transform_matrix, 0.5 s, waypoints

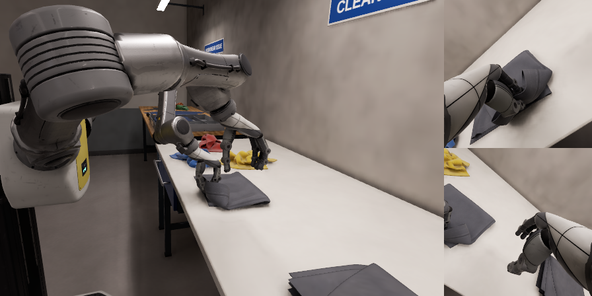R 540 -298 1012, 0 0 -100, 100 8 0, 69, tips 12 9 134, 25 94 135, 7 94 136, -12 94 132. L 520 -78 860, 0 0 -100, -100 9 0, 3, tips 17 -38 134, 28 -57 136, 5 -58 137, -11 -59 133. Base. Camera 260 -918 1227, 33 91 -24, 94 -33 3
right matrix: -0.084 0.996 0.002 0.540 0.996 0.084 0.003 -0.298 0.003 0.003 -1.000 1.012; gripper: 0.069; thumb: 0.012 0.009 0.134; index: 0.025 0.094 0.135; middle: 0.007 0.094 0.136; ring: -0.012 0.094 0.132
left matrix: -0.085 -0.996 0.000 0.520 -0.996 0.085 0.004 -0.078 -0.004 0.000 -1.000 0.860; gripper: 0.003; thumb: 0.017 -0.038 0.134; index: 0.028 -0.057 0.136; middle: 0.005 -0.058 0.137; ring: -0.011 -0.059 0.133
base: 0.000 0.000 0.000

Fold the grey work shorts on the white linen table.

right matrix: -0.079 0.997 0.001 0.540 0.997 0.079 0.002 -0.298 0.002 0.001 -1.000 1.012
left matrix: -0.079 -0.997 -0.004 0.520 -0.997 0.079 0.003 -0.078 -0.003 0.004 -1.000 0.860; gripper: 0.061; thumb: 0.012 -0.013 0.133; index: 0.025 -0.089 0.135; middle: 0.007 -0.088 0.135; ring: -0.011 -0.089 0.131
